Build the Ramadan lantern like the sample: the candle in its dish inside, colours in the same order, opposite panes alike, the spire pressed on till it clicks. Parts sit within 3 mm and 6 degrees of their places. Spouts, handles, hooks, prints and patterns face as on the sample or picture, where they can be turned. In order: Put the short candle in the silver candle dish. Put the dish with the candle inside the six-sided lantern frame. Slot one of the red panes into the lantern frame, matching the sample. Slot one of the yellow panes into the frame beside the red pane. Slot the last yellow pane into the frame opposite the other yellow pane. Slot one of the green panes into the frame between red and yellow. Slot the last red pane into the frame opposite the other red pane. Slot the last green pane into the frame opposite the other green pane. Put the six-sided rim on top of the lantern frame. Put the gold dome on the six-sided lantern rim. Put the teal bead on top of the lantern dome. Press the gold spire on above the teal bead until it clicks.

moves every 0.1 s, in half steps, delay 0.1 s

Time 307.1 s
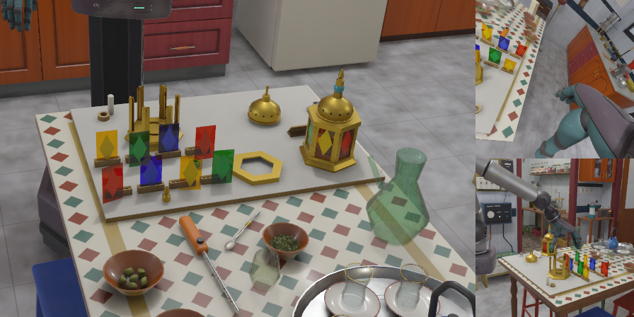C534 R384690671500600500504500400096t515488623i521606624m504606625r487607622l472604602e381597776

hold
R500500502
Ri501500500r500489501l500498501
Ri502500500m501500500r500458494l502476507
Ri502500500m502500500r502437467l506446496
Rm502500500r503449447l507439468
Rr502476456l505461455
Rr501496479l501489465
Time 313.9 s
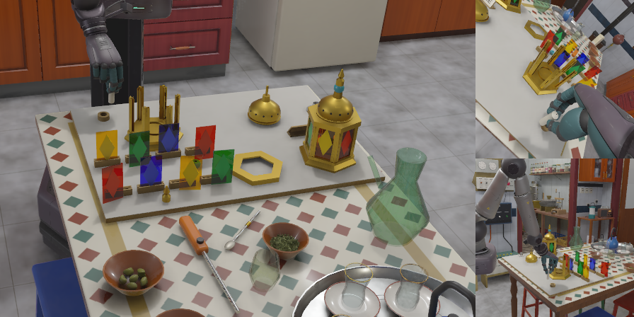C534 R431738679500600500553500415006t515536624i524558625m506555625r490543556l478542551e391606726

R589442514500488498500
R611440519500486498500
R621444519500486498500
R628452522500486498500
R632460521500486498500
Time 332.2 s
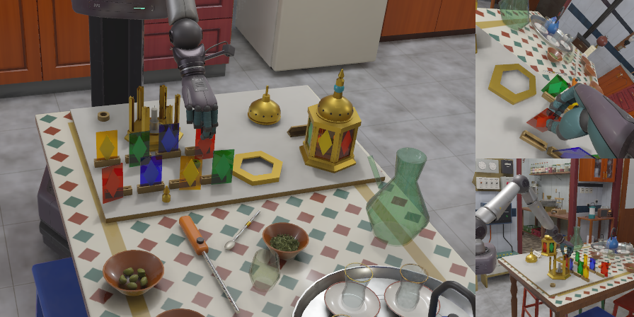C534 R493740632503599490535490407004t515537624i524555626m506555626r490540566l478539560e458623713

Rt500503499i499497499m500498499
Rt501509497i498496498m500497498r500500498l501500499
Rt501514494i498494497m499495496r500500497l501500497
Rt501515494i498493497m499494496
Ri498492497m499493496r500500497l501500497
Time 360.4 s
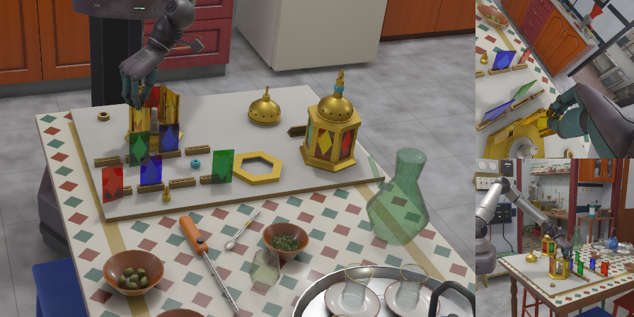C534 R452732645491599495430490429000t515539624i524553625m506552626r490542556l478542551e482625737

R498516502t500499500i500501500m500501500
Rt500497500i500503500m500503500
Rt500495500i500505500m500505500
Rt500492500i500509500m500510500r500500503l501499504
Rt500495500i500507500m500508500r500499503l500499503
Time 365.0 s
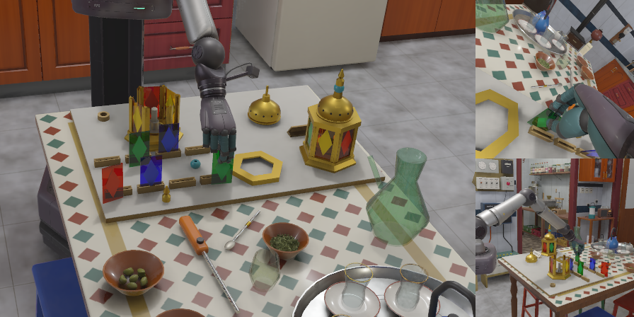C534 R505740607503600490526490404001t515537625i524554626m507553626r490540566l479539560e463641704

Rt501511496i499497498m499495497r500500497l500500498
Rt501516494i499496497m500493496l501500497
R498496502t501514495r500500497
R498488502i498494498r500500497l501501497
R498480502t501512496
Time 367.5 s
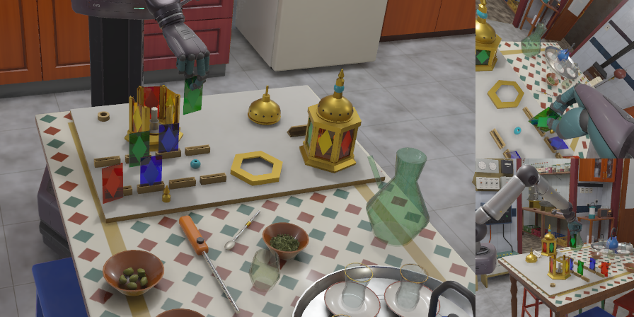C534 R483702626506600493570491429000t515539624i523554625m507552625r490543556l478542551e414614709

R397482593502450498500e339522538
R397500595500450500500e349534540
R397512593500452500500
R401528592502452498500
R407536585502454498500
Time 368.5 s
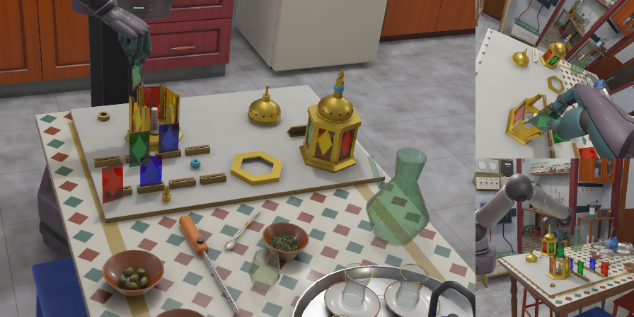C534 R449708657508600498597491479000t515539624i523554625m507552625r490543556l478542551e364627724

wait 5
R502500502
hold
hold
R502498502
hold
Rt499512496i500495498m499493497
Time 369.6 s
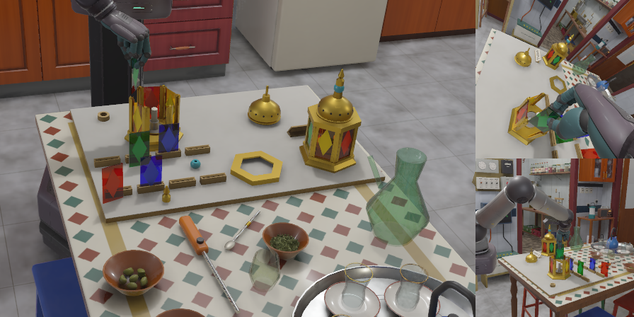C534 R449710658508600498598491481000t515539624i523554625m507552625r490543556l478542551e363628723

hold
hold
Ri499497499
R498500500
R498502500
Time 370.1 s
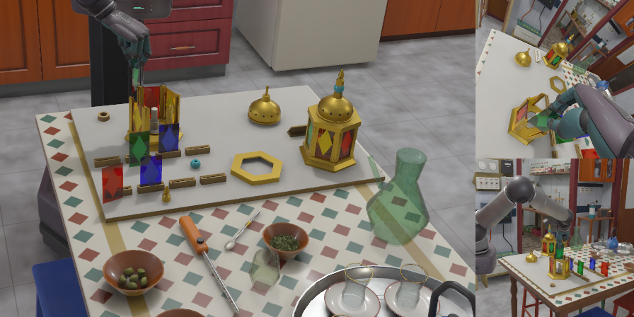C534 R449710658508600498598491481000t515539624i524553625m507552625r490543556l478542551e363628723

hold
R500506502
R500508502
R502512502
R502512502
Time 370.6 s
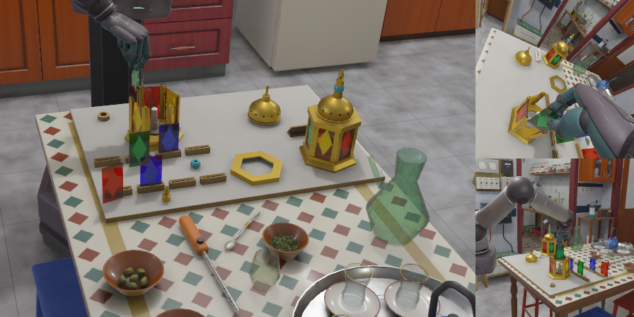C534 R448711657508600498598492481000t515539624i524554625m507552625r490543556l478542551e363629722

hold
hold
R500500502
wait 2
R500516502
R500534502
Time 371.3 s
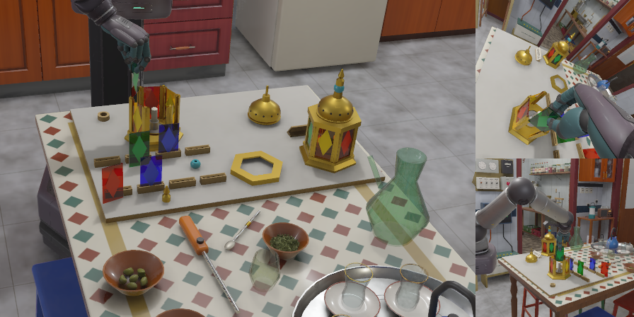C534 R449712657508600498598491481000t515539624i524554625m507552625r490543556l478542551e363630722

R500560502
R500576502
R500580502
R500576502
R500562502
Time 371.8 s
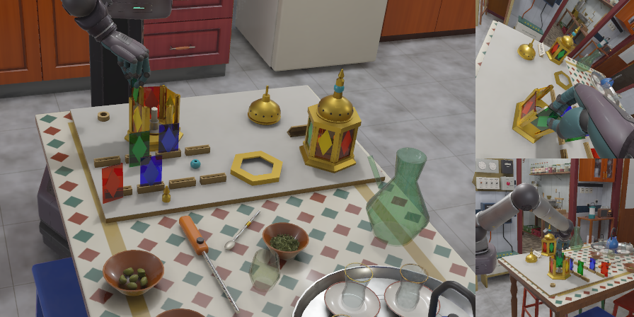C534 R449724657508600499598491481000t515539624i524554625m507552625r490543556l478542551e362636717

R500546502t499509497m499494497
R500528502t500503499i500499500m500498499
R500516502t500499500i500501500m500501500
Rt500497500i500503500m500503500
R500502502t500495500i500506500m500505500
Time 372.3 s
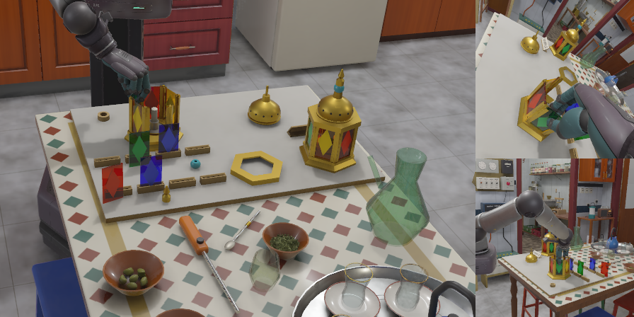C534 R449734657508600498598491481000t515538624i524554625m507553625r490543556l478542551e362641714

Rt500492500i500508500m500511500r500500503l501498503
Rt500495500i500505500m500508500r500499504l501497505
Rr500498507l501498506
Rm499500500r500499504
R502488502r500500504l500500504
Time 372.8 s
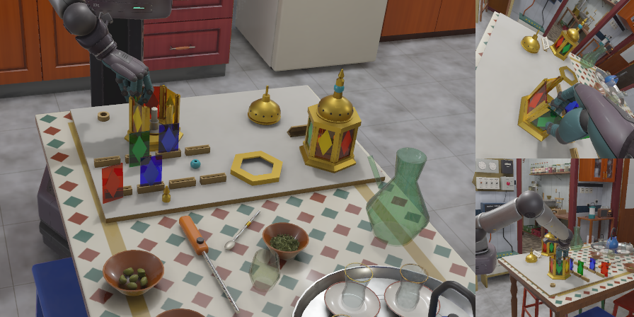C534 R449735657508600498598491481016t515531624i524562625m507563625r490541560l479539555e362642714

R500470502r500500502l500500502
R500452500r500500502l500500502
R498438498500504500500r500500502
R499436487500508500500
R498442471500514500500r500499501
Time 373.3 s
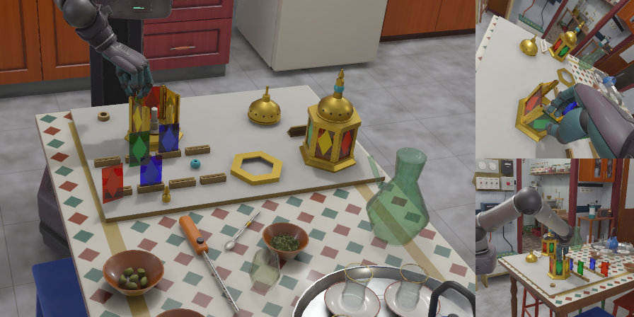C534 R449728657508600498598491480016t515531624i524562625m506562625r490541565l478539559e362638716

R497456444500520500500
R495468417500526500500
R493480394500532500500
R492490380500536500500
R491500374498538500500
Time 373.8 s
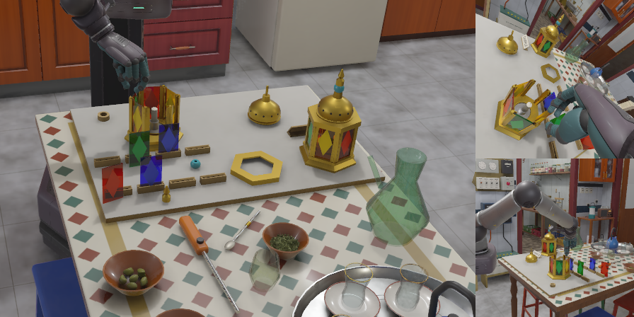C534 R448719644508600497594492466016t515531624i524562625m506562625r490540566l479539559e367633715

R490508371498538500500
R490514371498538500500
R490518371498538500500
R491522374498538500500
R491524374498538500500
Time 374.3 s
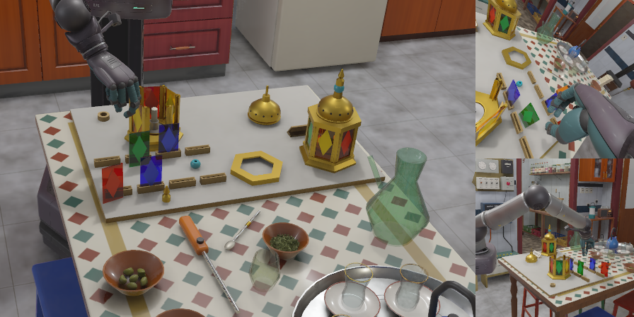C534 R446721617508600496581491441016t515531624i524562625m506562625r490540566l479539559e379637704

R492528378496538499500
R492530382496536499500
R494526401498530500500
R495522425498524502500
R496514452
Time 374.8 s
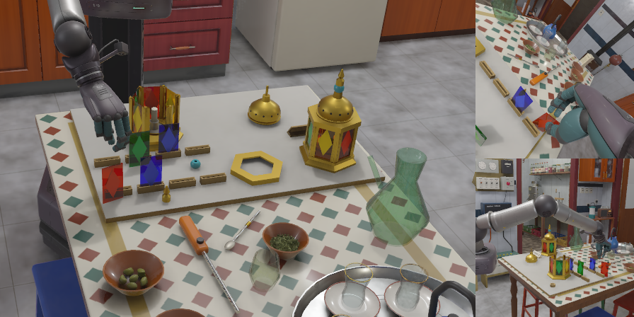C534 R445727591507600493563490423016t515531624i524562625m506562625r490540566l479539559e393647692

R497508477498508502500
hold
hold
hold
R500510502
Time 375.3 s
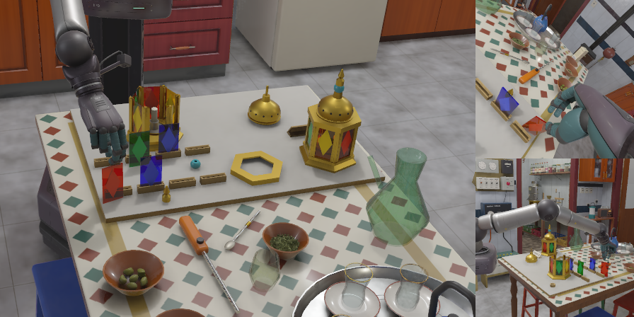C534 R444729585506600492557490419016t515531624i524562625m506562625r490540566l479539559e398651690

R500524502500502500500
R500542502
R500550502
R499548504
R499538504t500504500i500495500m500495500
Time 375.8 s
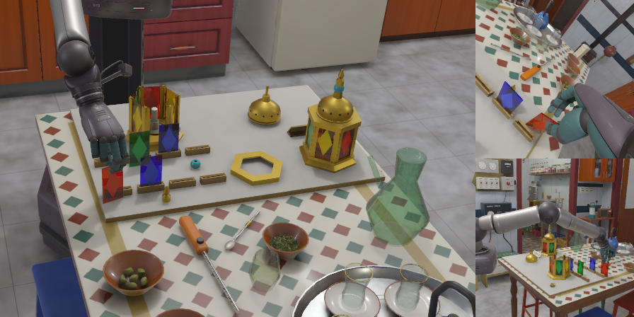C534 R444736585506600492557490418016t515531624i524562625m506562625r490540566l479539559e398654689

R498524502
R498516502t500504500i500495500m500495500
Rt500504500i500495500m500495500
Ri500495500m500495500
R500498502t500504500i500495500m500495500
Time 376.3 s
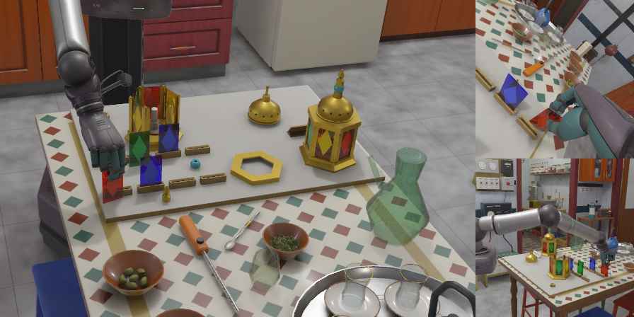C534 R444741585506600492557490418004t515536624i524555626m506555626r490540566l479539559e398658688

Rt500504500i500496500m500496500
Rt500502499i499498499m500499499
Rt500508497i498496498m500497497r500500498l500500499
Rt501513495i498494497m500495496r500500497l501500497
Rt501514495m499494497
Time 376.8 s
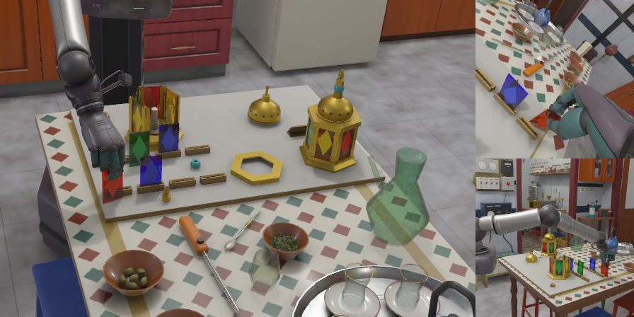C534 R444741585506600492557490418000t515538624i523552625m506553625r490540565l478539559e398658688

R500490502r500500497
R500480502r500500497l500500498e493498505
R500466502m500494497l500500498e493490505
R500458502r500500497l500500498e494484507
R500458502l500501498e503478505
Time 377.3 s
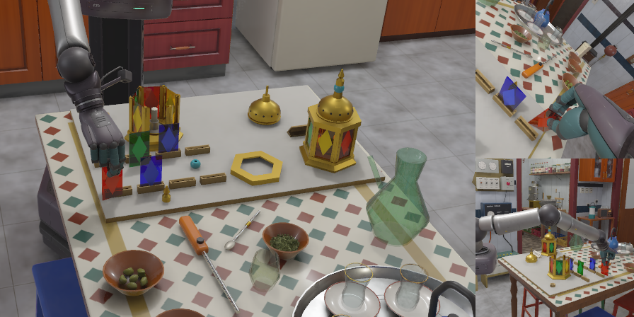C534 R444737585506600492557490418000t515539624i524552625m506552625r491540561l479540555e397657688

R499464504r500501497l500501498e501482504
R499476504e502490502
Rl500501498e500498500
Rt502513495r499501499
hold
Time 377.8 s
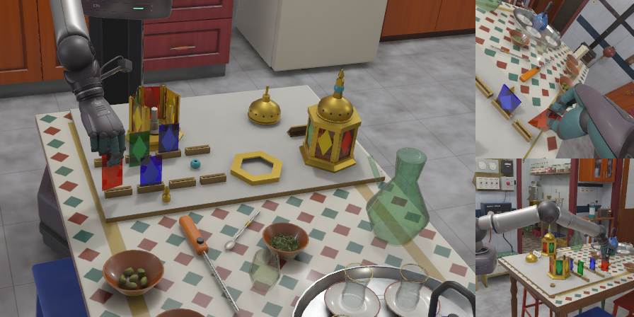C534 R444732585505600492557490418000t515539624i524552625m506552625r491541557l478541552e397653689

hold
R504484511500504498500i498494497r500501499
R509468524500506498500
R517446548500512500500
R523432568500516500500
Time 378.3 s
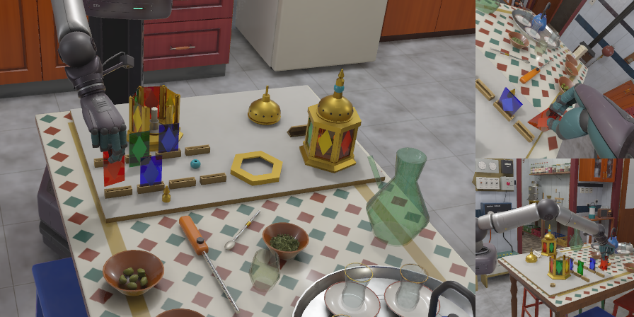C534 R445729587506600492555490417000t515539624i523552625m506552625r490542556l478541551e397650690

R529426588500520500500
R535430599500522500500
R537438608502522500500
R540446612502522498500
R539454616502522498500
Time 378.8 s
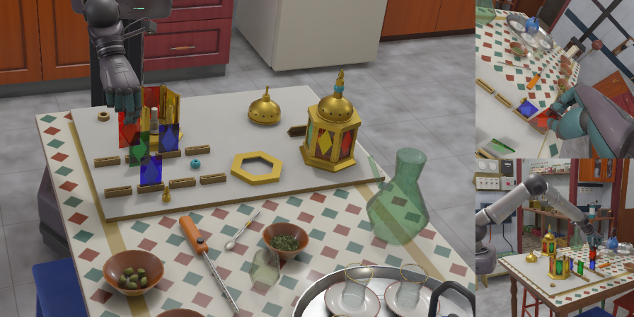C534 R452715606505599491542490410000t515539623i523552625m506552625r490542556l478541551e404624702

R541462619502522500500
R542472621500522500500
R541478619500522500500
R535486605500518498500
R529490588502516498500
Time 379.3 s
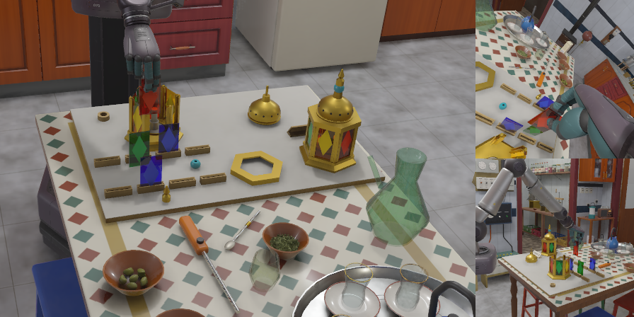C534 R461709631504599491527490404000t515539623i523552625m506552625r490542556l478541551e424604722

R518496559
R509500535502506500500
R503506517
R501512506
hold
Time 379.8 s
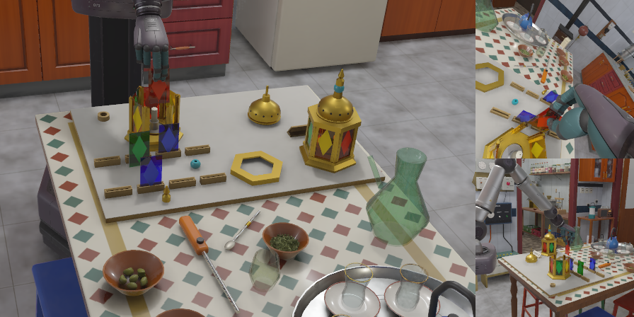C534 R464709641504600491521491403000t515539623i523552625m506552625r490542556l478541551e435599733

hold
hold
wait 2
R497500504497496504500
R497500505497492505500
hold
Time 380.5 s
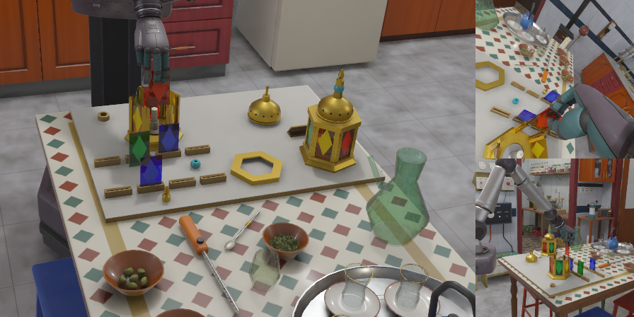C534 R464710641503600491522491403000t515539623i523552625m506552625r490542556l478541551e436600732

R497502504
R498506502
R498510502
R500510502
R497510504
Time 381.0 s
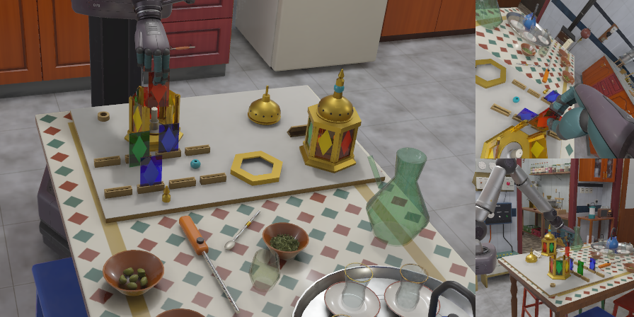C534 R464711641502600490525490404000t515539623i523552625m506552625r490542556l478541551e436600732

R497508504
hold
hold
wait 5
Rt501512496i499494498r500501499
hold
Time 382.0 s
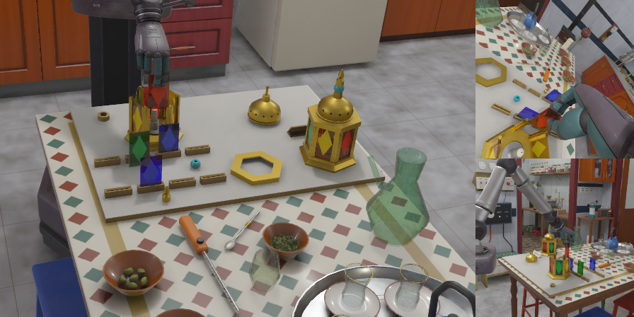C534 R464713641502600490525490404000t515539623i523552625m506552625r490542556l478541551e437600731

hold
R498514502
R498534502
R498560502
R498574502
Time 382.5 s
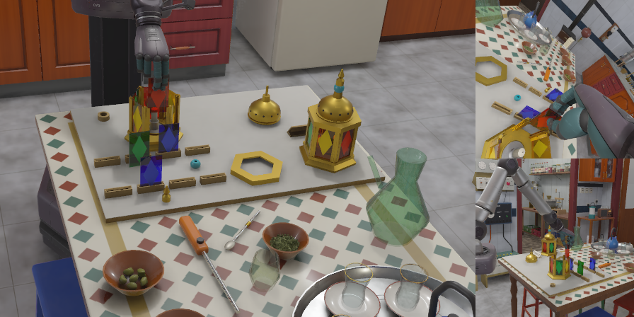C534 R464716641502600490525490404000t515539624i524552625m506552625r490543556l478541551e438601730

R498580502
R498576502498500500500
R498562502
R498544502t501509497i499496499m500495498
R498526502t500503499i500499499m500498499
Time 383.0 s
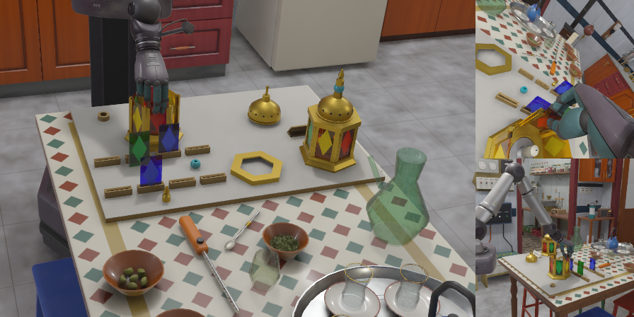C534 R464732641502599490525490404000t515539624i524552625m506552625r490543556l478541551e445609721

R500516502t500499500i500501500m500501500
Rt500497500i500503500m500503500
Rt500495500i500505500m500505500
Rt500492500i500509500m500509500r500498504l500499502
Rt500496500i500507500m500507500r500499503l500498505
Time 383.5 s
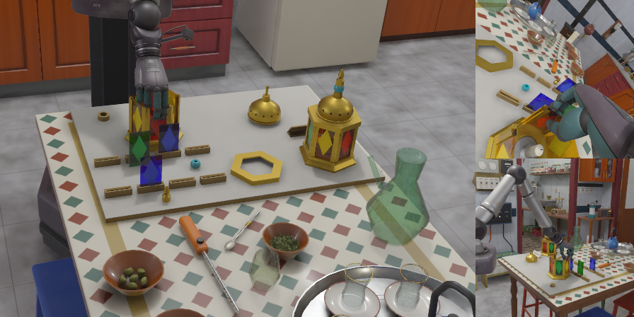C534 R464735641502599490525490404007t515535624i524556625m507556625r490543556l478541551e447612719

Rr500498507l500499504
Rr500499504
R498488502l501500502
R497468504r500500502
R497444504l500500502
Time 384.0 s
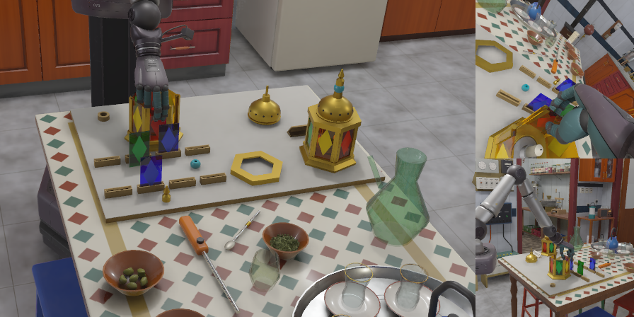C534 R464734641502599490525490404016t515532624i524562625m507562625r490540562l478540556e447612719

R497426504500496500500r500500502l500500502
R496424497500494500500r500500502
R490438488500494500500r500500502
R484464470500492500500l500500501
R474488450500490500500
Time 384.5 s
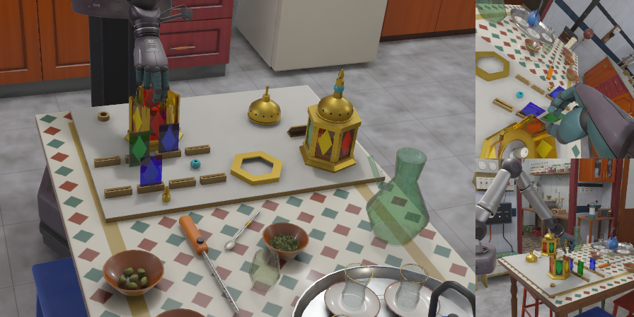C534 R463721640502599490528490404016t515532624i524562625m507562625r490540565l478540559e439604725

R464512429500488498500
R456532415500486498500
R459544420500488498500l501499500
R466542436500490498500
R479532461
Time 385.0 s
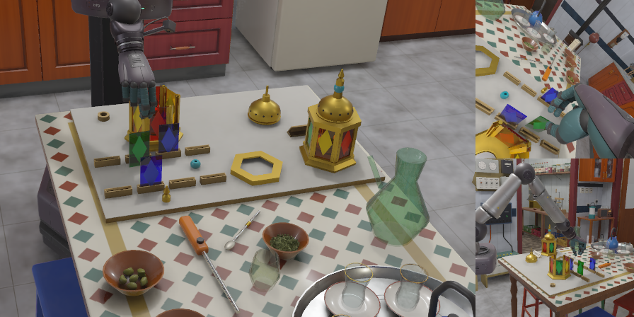C534 R456725624503600491536490407016t515532624i524562625m507562625r490540566l479539559e421611712

R490516482498496498500
hold
hold
hold
hold
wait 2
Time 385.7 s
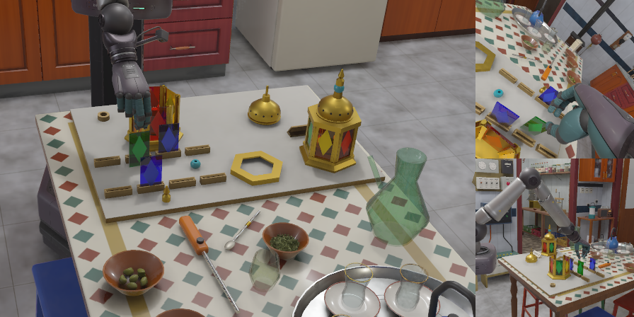C534 R455729621504599491538490408016t515532624i524562625m507562625r490540566l479539559e414617707

R500500502
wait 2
R500512502
R500526502500498500500
R500542502
R498550502
R498546502
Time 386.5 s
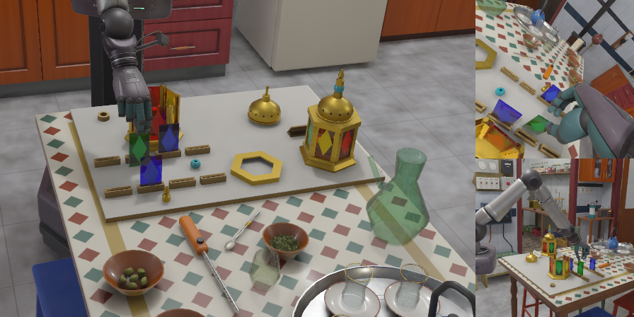C534 R455733621504599491539490408016t515532624i524562625m507562625r490540566l479539559e415619705

R498538502t500503500i500495500m500495500
R498524502
R500514502i500495500m500495500
Rt500503501i500495500m500495500
R498502502i500495500m500495500
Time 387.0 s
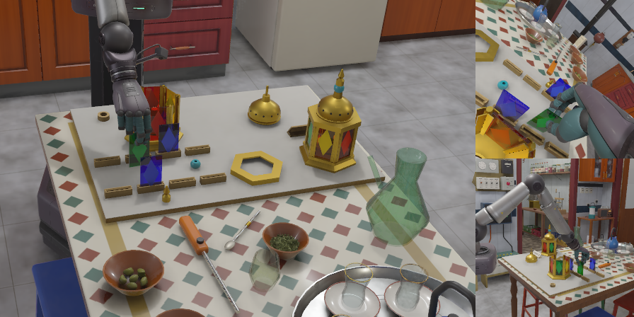C534 R455740621504599491539490408008t515534624i524558625m507557625r490540566l479539559e417623701

R498500502t500504500i500495500m500495500
Rt500506500i500496500m500496500
Rt500503500i500498500m500499500
Rt500506498i499497499m499498499r500500499
Rt501511495i498495497m499495496r500500497l500500498
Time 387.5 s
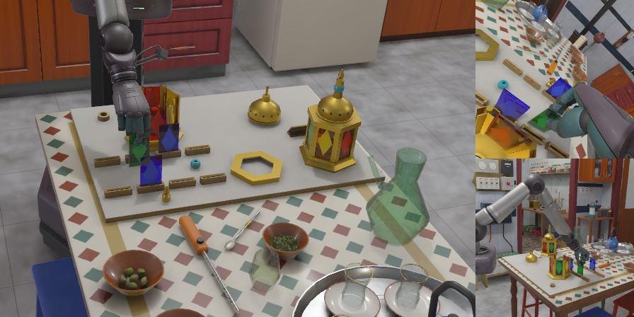C534 R455741621504599491539490408000t515537625i524553626m507553626r490540566l479539559e418623701

Rt501515494i498493497m499493496
R500490502r500500497l501500497
R500480502r500500497
R498466502i498493497l501501497
R498460502r500500497
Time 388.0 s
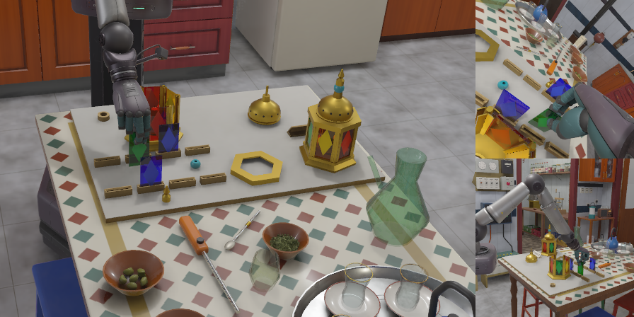C534 R455740621504599491539490408000t515539624i524552625m506552625r491540562l479539556e417623701

R498458502
R500464502r499500497l500500498
R500476502
R500486502
Rr500501498l500501499
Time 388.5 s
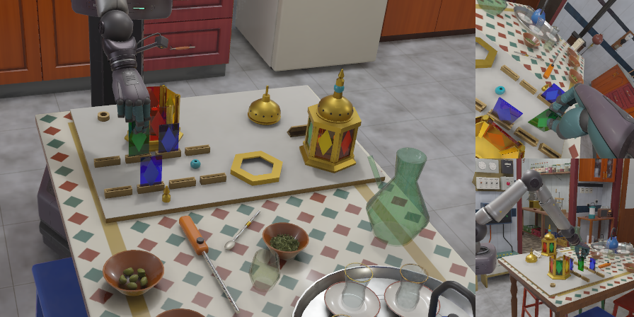C534 R455732621504599491539490408000t515539624i523552625m506552625r490540558l479540553e415619705

hold
hold
R500482502500492500500r500502499l500501499
R499462504500482500500
R499436504500472500500
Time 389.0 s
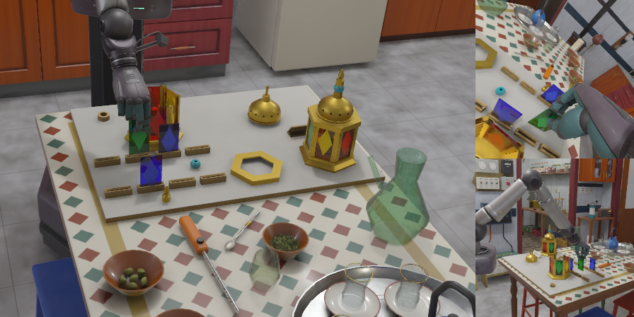C534 R455732621504599491540490409000t515539624i523552625m506552625r490541557l479541552e414619705

R500418508500464500500
R505408513500458500500
R512406523500456500500
R519410535500456500500
R529422549500456500500
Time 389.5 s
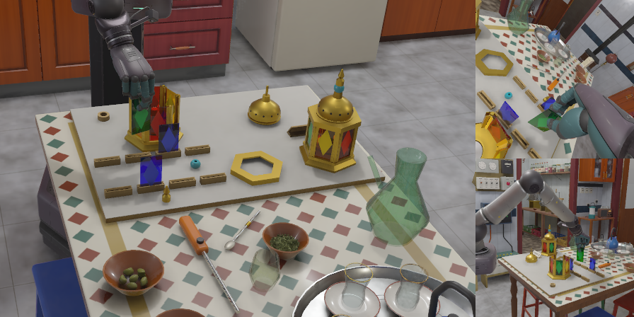C534 R456716623505600492561491422000t515539624i523552625m506552625r490542556l478541551e390622709

R538440563502456500500
R544460572502456500500
R549480578502456500500
R551496580502456500500e471532492
R549510578502458500500
